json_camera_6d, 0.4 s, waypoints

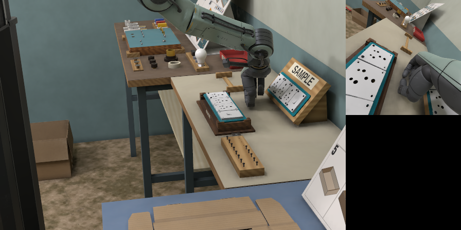R 243 -30 1793, 4 93 36, 5 -36 93, 0, tips 22 43 129, 25 69 131, 8 52 89, -14 49 79. Base. Camera 619, -4 -93 -36
{"arm": {"position": [0.243, -0.030, 1.793], "rotation": [-0.998, 0.019, 0.059, 0.048, -0.358, 0.933], "gripper": 0.000, "thumb": [0.022, 0.043, 0.129], "index": [0.025, 0.069, 0.131], "middle": [0.008, 0.052, 0.089], "ring": [-0.014, 0.049, 0.079]}, "base": [0.000, 0.000, 0.000]}

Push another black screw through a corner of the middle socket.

{"arm": {"position": [0.253, -0.035, 1.791], "rotation": [-0.998, 0.021, 0.059, 0.048, -0.358, 0.933], "gripper": 0.000, "thumb": [0.022, 0.043, 0.129], "index": [0.024, 0.069, 0.131], "middle": [0.008, 0.052, 0.089], "ring": [-0.014, 0.049, 0.078]}, "base": [0.000, 0.000, 0.000]}
